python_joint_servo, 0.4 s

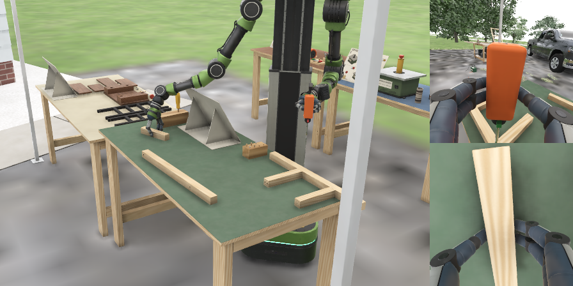R joints 78 23 48 40 -52 108, 243 -741 825, -1 0 -100, -90 45 0, 33, tips 0 -26 146, 12 25 147, -12 24 147. L joints -9 -27 118 79 -28 13, 510 127 1121, 99 5 -9, 5 -100 -1, 35, tips 0 27 145, 12 -25 146, -12 -25 145. Torso joints 780. Base. Camera 2676 148 1815, -90 -20 -38, -21 98 0
right.servo_j([1.369, 0.408, 0.844, 0.694, -0.904, 1.888])
right.gripper.move(0.033)
right.move_thumb(0.000, -0.026, 0.146)
right.move_index(0.012, 0.025, 0.147)
right.move_middle(-0.012, 0.024, 0.147)
left.servo_j([-0.165, -0.472, 2.065, 1.374, -0.489, 0.230])
left.gripper.move(0.035)
left.move_thumb(0.000, 0.027, 0.145)
left.move_index(0.012, -0.025, 0.146)
left.move_middle(-0.012, -0.025, 0.145)
torso.move(0.780)
base.move(0.000, 0.000, 0.000)

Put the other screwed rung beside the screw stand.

right.gripper.move(0.016)
right.move_thumb(0.000, -0.013, 0.142)
right.move_index(0.012, 0.014, 0.144)
right.move_middle(-0.012, 0.014, 0.144)
left.servo_j([-0.165, -0.473, 2.067, 1.374, -0.489, 0.230])
left.gripper.move(0.020)
left.move_thumb(0.000, -0.007, 0.131)
left.move_index(0.012, 0.005, 0.133)
left.move_middle(-0.012, 0.006, 0.132)
